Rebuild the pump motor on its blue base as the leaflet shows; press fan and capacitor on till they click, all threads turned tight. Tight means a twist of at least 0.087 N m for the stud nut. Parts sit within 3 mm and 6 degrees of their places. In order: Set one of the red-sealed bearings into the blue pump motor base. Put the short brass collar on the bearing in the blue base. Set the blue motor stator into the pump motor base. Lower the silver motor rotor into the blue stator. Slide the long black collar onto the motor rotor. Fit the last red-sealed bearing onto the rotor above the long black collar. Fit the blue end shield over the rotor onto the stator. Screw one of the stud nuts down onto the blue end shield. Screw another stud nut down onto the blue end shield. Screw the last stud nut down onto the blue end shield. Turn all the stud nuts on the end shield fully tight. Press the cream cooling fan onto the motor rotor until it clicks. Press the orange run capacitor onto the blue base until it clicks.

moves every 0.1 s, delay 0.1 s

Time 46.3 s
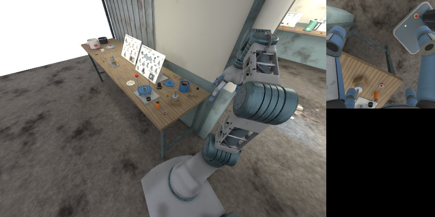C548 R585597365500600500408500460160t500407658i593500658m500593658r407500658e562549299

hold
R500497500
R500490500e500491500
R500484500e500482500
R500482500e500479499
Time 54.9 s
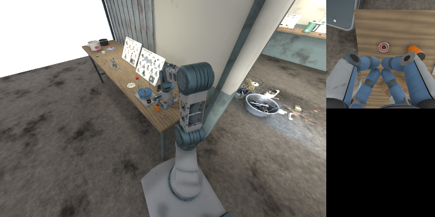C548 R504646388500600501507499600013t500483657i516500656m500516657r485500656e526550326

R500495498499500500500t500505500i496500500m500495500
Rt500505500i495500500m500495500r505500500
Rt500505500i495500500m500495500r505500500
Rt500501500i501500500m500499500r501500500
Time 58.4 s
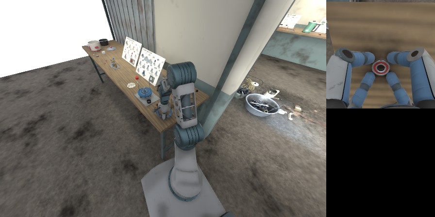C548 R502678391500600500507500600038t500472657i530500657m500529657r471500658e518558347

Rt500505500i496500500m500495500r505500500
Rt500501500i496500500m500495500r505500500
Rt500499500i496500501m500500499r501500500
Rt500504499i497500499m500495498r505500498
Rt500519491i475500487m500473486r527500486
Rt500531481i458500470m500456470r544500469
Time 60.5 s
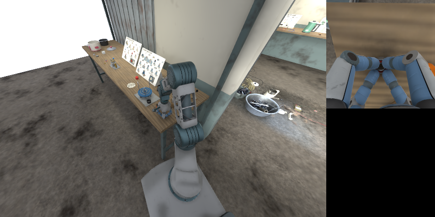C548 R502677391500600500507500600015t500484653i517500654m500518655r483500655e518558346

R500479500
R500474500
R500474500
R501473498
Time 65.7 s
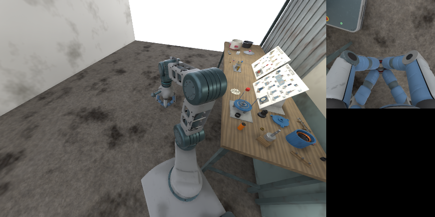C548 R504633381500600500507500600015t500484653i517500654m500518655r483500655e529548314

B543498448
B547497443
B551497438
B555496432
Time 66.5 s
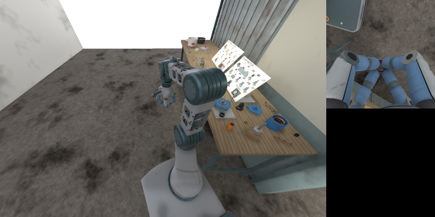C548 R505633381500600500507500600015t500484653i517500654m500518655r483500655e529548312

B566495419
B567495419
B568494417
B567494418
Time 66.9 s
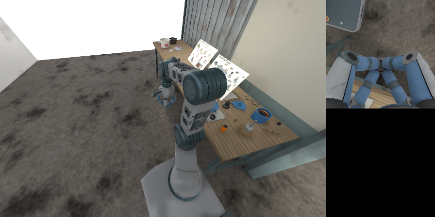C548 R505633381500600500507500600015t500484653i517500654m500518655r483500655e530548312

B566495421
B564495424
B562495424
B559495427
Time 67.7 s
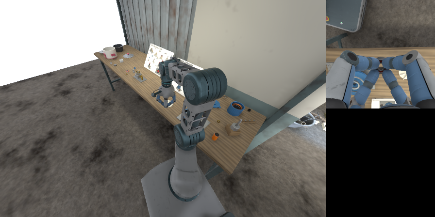C548 R505633380500600500507500600015t500484653i517500654m500518655r483500655e530548313

B540497455
B534498462
B528498468
R500499499 B522499476
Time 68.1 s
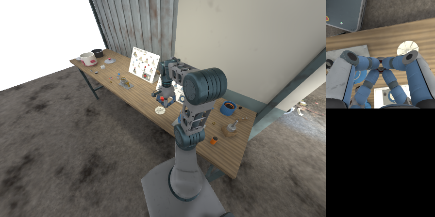C548 R505633380500600500507500600015t500484653i517500654m500518655r483500655e530548314

R499499499 B517499484
R498500499 B511499491
B505499496
hold
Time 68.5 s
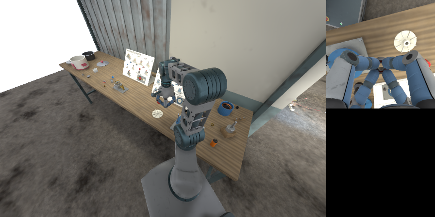C548 R504633380500600500507500600015t500484653i517500654m500518655r483500655e530548315

hold
hold
hold
R513494496500497500500 B500500500
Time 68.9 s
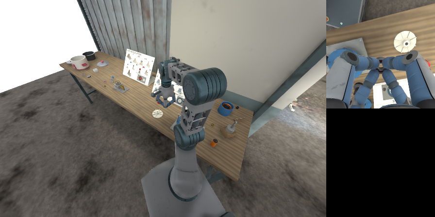C548 R504633380500600500507500600015t500484653i517500654m500518655r483500655e529548316

R528490492500495500500
R544491487500493500500
R551497484500491500500
R554506482500490500500
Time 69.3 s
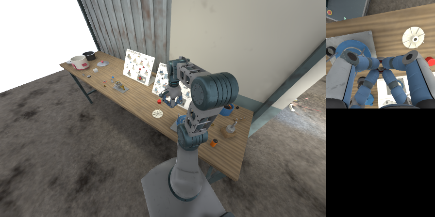C548 R517630377500600500499500600015t500484653i517500654m500518655r483500655e535549310

R551513482500490500500
R542515484500492499500
R530513488499494499500
R516507493
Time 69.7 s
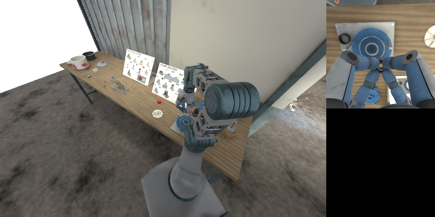C548 R537635370500600501486499599015t500484653i517500654m500518655r483500655e543549301

hold
hold
hold
hold
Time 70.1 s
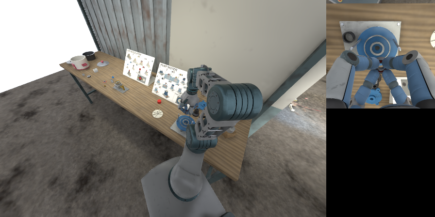C548 R539636369500600500484500599015t500484653i517500654m500518655r483500655e544549300

R505505497500499500500
R509512495
R508521496
R503529498
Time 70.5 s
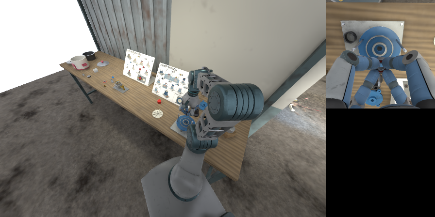C548 R542640367500600500484500599015t500484653i517500654m500518655r483500655e544549300

R500533500
R500533500
R500530500
R500527499
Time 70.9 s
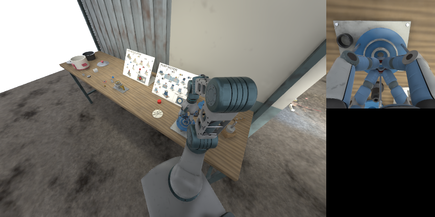C548 R542654367500600499484501599015t500484653i517500654m500518655r483500655e544549306

R500520499
R500513500
R500510501
R500509500e505501507
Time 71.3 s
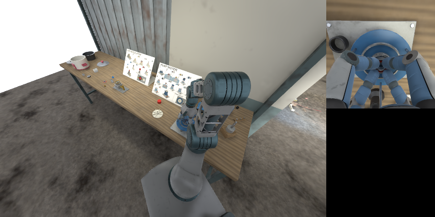C548 R542661367500600500484500599015t500484653i517500654m500518655r483500655e544548313

R500506499
hold
hold
Rt500528481i459500465m500457463r543500463
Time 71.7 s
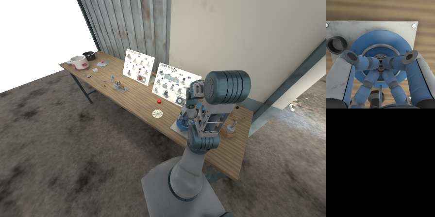C548 R542663367500600500484500599015t500484653i517500654m500518655r483500655e545549315

Rt500519488i469500477m500467475r533500475
Rt500501499i492500495m500490494r509500494
Rt500487504i511500503m500510502r489500502
Rt500485504i514500504m500513503r486500503
R500500500t500485504i517500505m500516504r483500504
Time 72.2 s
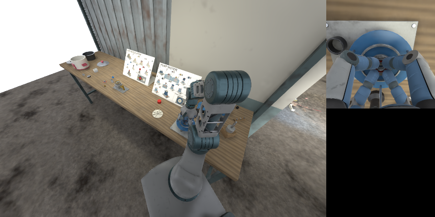C548 R542663367500600500484500599017t500482654i517500654m500518654r482500654e545549315

Rt500493502i510500503m500513503r489500503
Rt500499500i503500500m500508502r496500501
R500498500t500501500i499500500m500501500r501500500
R500490500m500497500
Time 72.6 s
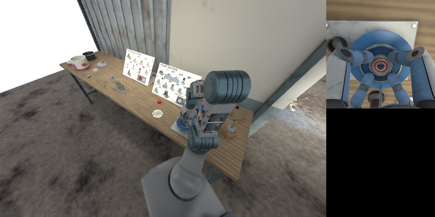C548 R542663367500600500484500599046t500468658i532500658m500533658r467500658e545549315

R500481500i499500500e507499485
R500473500r501500500e509499480
R500468500
R499460501
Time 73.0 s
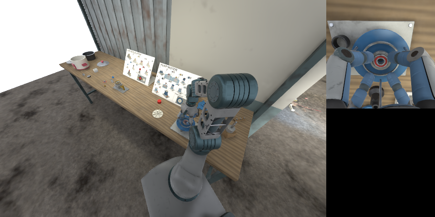C548 R542656367500600500484500599043t500469658i531500658m500531658r469500658e547548309

R499454500
R500456500
R500465500
R500481500
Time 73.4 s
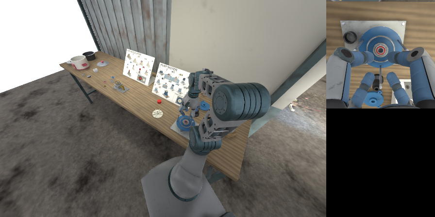C548 R542639367500600500484500599042t500469658i531500658m500531658r469500658e548549299

R500493500
hold
hold
hold
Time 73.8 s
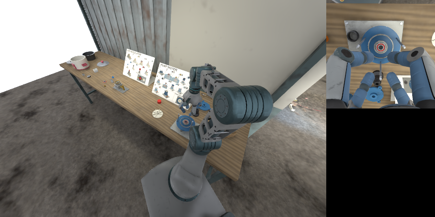C548 R542633367500600500484500599042t500469658i531500658m500531658r469500658e548549298

R513499501t500504499i494500498m500494498r506500498
R527498503500501500500t500514494i479500491m500479491r521500491
R541504505500502500500t500506498i490500497m500490497r509500497
R549512506500503500500t500513494i479500490m500479490r520500490
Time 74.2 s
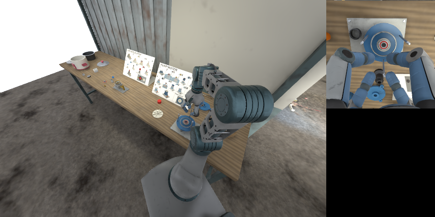C548 R547633368500600500484500599031t500474656i524500656m500524656r476500655e549549298

R553518506t500494504i510500505m500510505r490500505
R553520504501502500500i512500505m500512505
R552521502501503499500t500491504
R552522500501503499500
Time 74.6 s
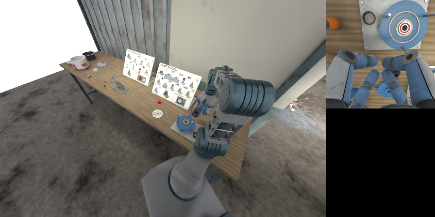C548 R568640370499600499487500599025t500476656i521500655m500520655r479500655e554548305

R551523499500502499500
R549522497500502499500
R540519498501502499500
R529514499501502499500
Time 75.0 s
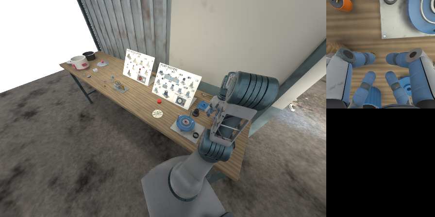C548 R590649370500600499491501600035t500473657i527500657m500527657r473500658e563550312

R516508500
hold
hold
R499499499500500500500
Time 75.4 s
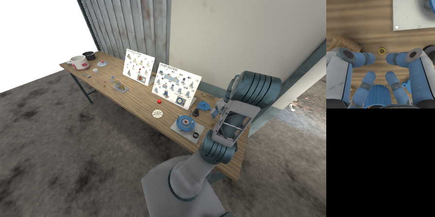C548 R598653369500600500493500600035t500473657i527500657m500527657r473500658e567551315

hold
R500500500
R500508501
R500523503
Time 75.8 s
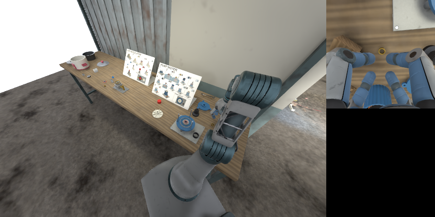C548 R598653369500600500493500600035t500473657i527500657m500527657r473500658e567551315

R500535503
R500540504
R500537503
R499529502
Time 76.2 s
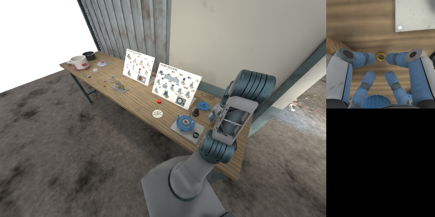C548 R598668371500600500493500600035t500473657i527500657m500527657r473500658e571554323

R499522501
R500519500
R500514500
R500507500
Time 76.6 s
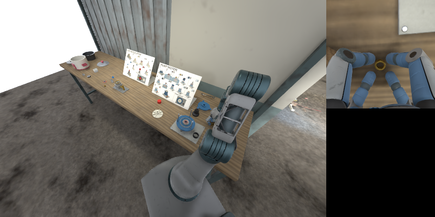C548 R598677371500600500493500600035t500473657i527500657m500527657r473500658e574558329

hold
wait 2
Rt500504500i496500500m500496500r505500500
hold
Rt500505500i496500500m500495500r505500500
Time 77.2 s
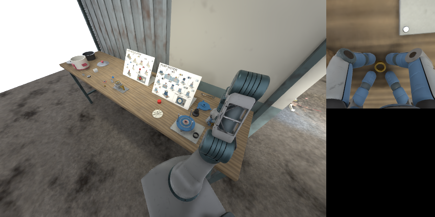C548 R598678371500600500493500600032t500475657i526500657m500525657r475500658e575558330

Rt500505500i496500500m500495500r505500500
Rt500505500i496500500m500495500r505500500
Rt500505500i496500500m500495500r505500500
Rt500505500i496500500m500495500r505500500
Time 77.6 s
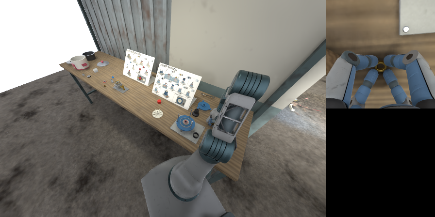C548 R598678371500600500493500600020t500481657i521500657m500520657r481500658e575558330

Rt500501500i496500500m500498500r506500500
Rt500499500i495500500m500501500r501500500
Rt500506497i492500496m500491495r509500495
Ri493500496
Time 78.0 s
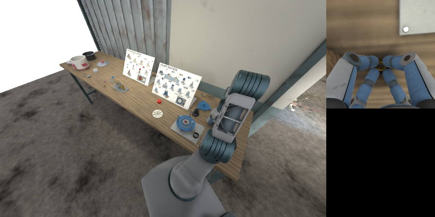C548 R598678371500600500493500600018t500481658i518500658m500519658r482500659e575558330

Rm500492497
hold
Ri496500498m500497499r504500498
Rt500503499i496500498m500496498r505500498
R500502499i496500498m500495497r506500497
R500501499t500504499i495500498m500493497r507500497
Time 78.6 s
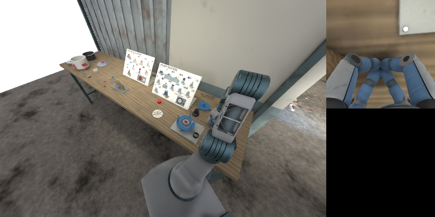C548 R598678371500600500493500600005t500488655i513500654m500512655r489500655e575558330

Rt500504498i494500497m500492496r508500496
R500500500t500505497i492500496m500491495r509500495
R500499500i491500495m500490495r510500494
Rt500506497i490500495m500489494r511500494
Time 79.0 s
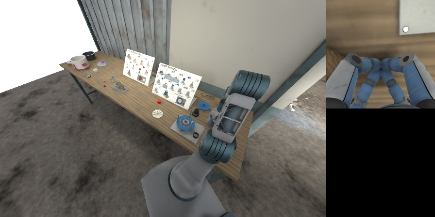C548 R598677371500600500493500600004t500488655i512500654m500512655r489500655e575558330

R500498500t500507496i489500494m500488493r512500493
R500498500i488500493m500487493r513500492
R500497500t500508495i487500492m500486491r515500491
R500490500t500509495i486500492m500485491r516500491
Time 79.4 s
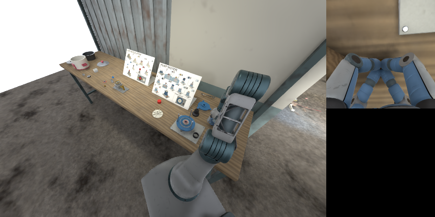C548 R598677371500600500493500600004t500488655i512500654m500511655r489500655e574558329

R500482500i485500491m500484490r517500490e497494487
R500478500t500510494i484500490m500483490r518500489
R500478500t500511494i483500490m500482489r519500488
R499479500t500512493i482500489m500481488r520500487
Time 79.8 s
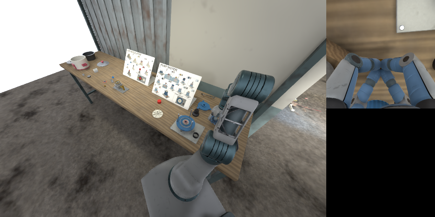C548 R598669371500600500493500600004t500488655i512500654m500511655r489500655e573556325

R499481500i481500488m500480487r521500486
R500488500t500513492i480500487m500479486r522500485
Rt500514491i479500486m500478485r523500484
R500500500t500515491i478500485m500477484r524500483
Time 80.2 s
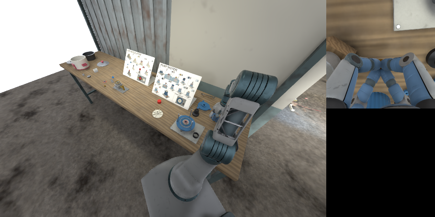C548 R598663371500600500493500600004t500488655i512500654m500511655r489500655e571554321

Ri477500484m500476483
Rt500516490i476500483m500475482r526500481
R493496501
R480490502500499500500t500517489i474500482m500473481r528500480
R466480502500498500500t500518489i473500481m500472480r529500479
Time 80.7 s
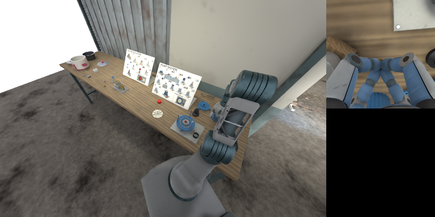C548 R597663371500600500493500600004t500488655i512500654m500511655r489500655e570553321

R456472501500498500500t500519488i472500480m500471479r529500478
R452466500500498500500t500519487i471500479m500470478r530500477
R452463499499498500500t500520487i470500478m500469477r531500476
R452462498499498500500t500521486i470500477m500469476r532500475
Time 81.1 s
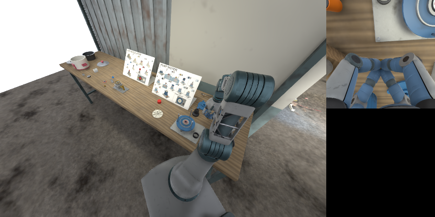C548 R580652372500600501490500599004t500488655i512500654m500511655r489500655e560549313

R451464497499497501500i469500476m500468475r533500474
R448469495500497501500t500522485i468500475m500467474r534500473
R446477494500498501500i467500474m500466473r534500472
R450489493499498501500t500523484i466500473m500465472r535500471e493502488
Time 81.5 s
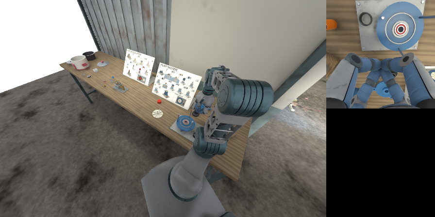C548 R560637370501600501486500599004t500488655i512500654m500511655r489500655e551549302

R459502494t500524483i465500471m500465470r536500469
R474508495499499501500
R488505498t500525482i464500470m500463469r537500468
Rt500524483i466500472m500465471r536500470
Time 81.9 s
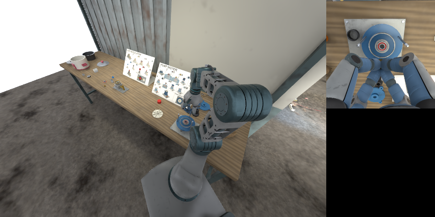C548 R543636367500600500485500599004t500488655i512500654m500511655r489500655e548549299

Rt500521486i469500477m500469476r532500475
hold
R500502500
R500511500
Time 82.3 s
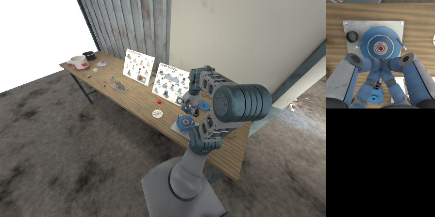C548 R542636367500600500484500599004t500488655i512500654m500511655r489500655e548549299

R500522500500499500500
R500530500
R500534500t500522484i467500474m500466473r534500472
R500534500t500525482i463500469m500463468r538500467
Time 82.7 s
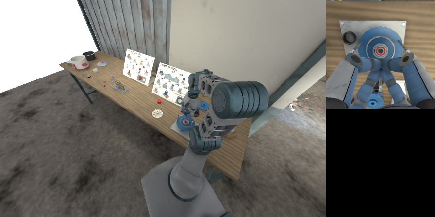C548 R542644367500600499483500599004t500488655i512500654m500511655r489500655e548549302

R500531500t500528478i460500463m500459462r541500461
R500523500t500530476i459500460m500458459r543500458
R500515500
R500511500
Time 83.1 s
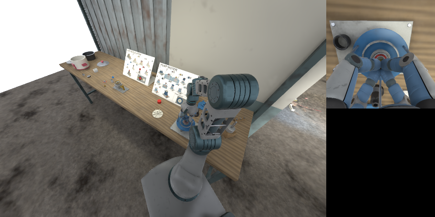C548 R542657367500600499483501599004t500488655i512500654m500511655r489500655e547548310

R500510500t500526481i463500468m500462467r538500466e503500506
R500506500t500521486i469500476m500468475r533500474e504500504
Rr532500475
hold
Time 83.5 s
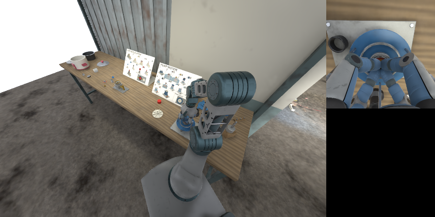C548 R542661367500600500483500599004t500488655i512500654m500511655r489500655e547549313

hold
Rt500518488i473500480m500472479r529500478
Rt500506495i487500491m500487491r513500490
Rt500492501i506500500m500507500r493500500
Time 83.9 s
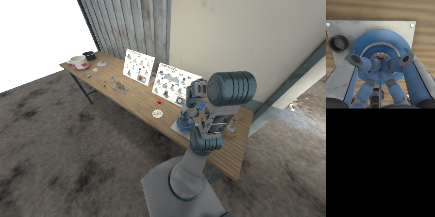C548 R542661367500600500483500599004t500488655i512500654m500511655r489500655e548549313

Rt500486503i513500503m500514503r485500503
Ri515500504
Ri510500503
Rr496500501
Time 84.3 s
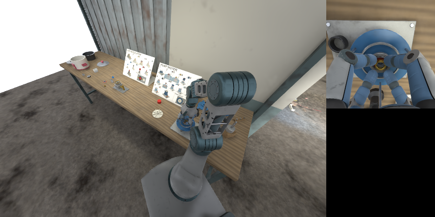C548 R542661367500600500483500599028t500475657i524500657m500523657r477500657e548549313

hold
R500495500
R500487500
R500479500
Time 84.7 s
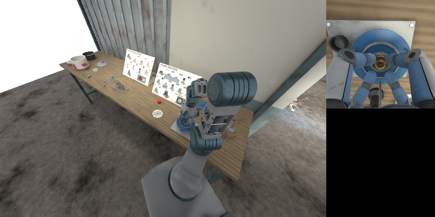C548 R542659367500600500483500599031t500474658i526500657m500525657r475500658e548549312

R500474499
R500467500
R500459500
R500458500
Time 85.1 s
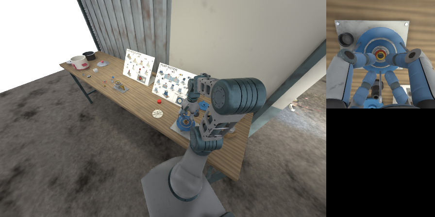C548 R542647367500600500483500599032t500474658i526500657m500525658r475500658e548549305

R500463500
R500475501
R500489501
R500498500
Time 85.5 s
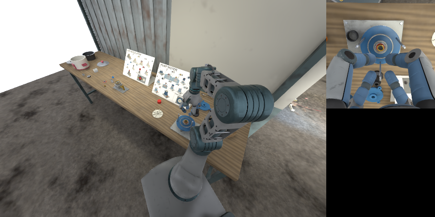C548 R542634367500600500483500599032t500474658i526500657m500525658r475500658e549549298

hold
hold
R515500499501500499500t500488500i512500500m500512500r488500500
R531499498t500476500i524500500m500524500r476500500
R545499504t500467500i533500500m500534500r466500500
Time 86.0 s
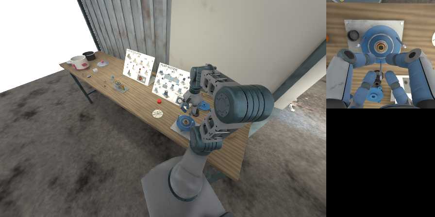C548 R544634367500600500483500599036t500472658i528500657m500527658r473500658e549549298

R552499514t500464500i538500500m500538500r462500500
R555501522501500499500t500471499i531500499m500532499r468500499
R555501526i520500499r480500499
R553502528501501498500m500510499
